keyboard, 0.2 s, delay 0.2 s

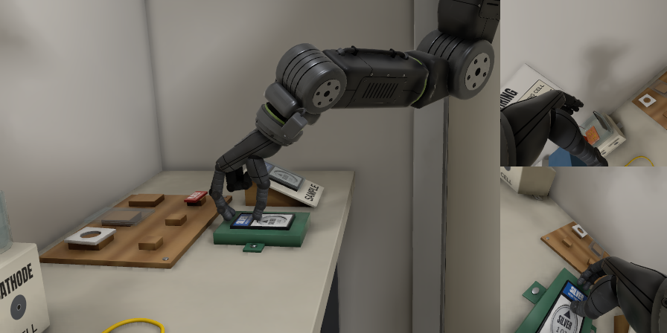R -26 242 727, -1 100 1, -96 -1 27, 26, tips 12 20 105, 20 58 105, 5 58 105, -8 35 54, -18 33 49. L -168 -67 495, 0 100 0, 97 0 -25, 81, tips 13 10 103, 18 -89 104, 3 -90 105, -11 -90 102, -24 -88 86. Camera 1123, -2 24 97, 100 6 0

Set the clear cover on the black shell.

R> a25 r12 w7 e1 z45 thumb 0 -10 1 index 0 11 0 middle 0 11 0 ring 0 -1 1
